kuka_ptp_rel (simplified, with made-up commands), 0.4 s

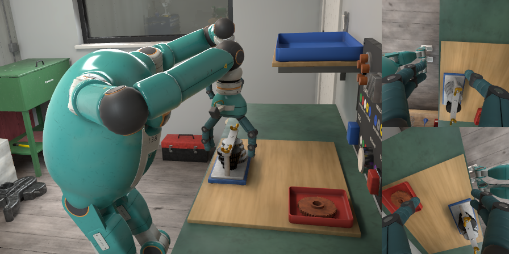R joints 92 77 -54 114 103 -100 -102, 428 -243 187, -1 1 -100, -95 30 2, 99, tips 0 -59 145, 12 57 146, -12 57 147. L joints 99 77 -54 129 -68 99 77, 350 200 205, -2 0 -100, 100 -1 -2, 75, tips 0 47 145, 12 -46 147, -12 -46 147. Torso joints 447. Base. Camera 557 -1138 573, -23 91 -34, 97 23 -6

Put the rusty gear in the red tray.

END
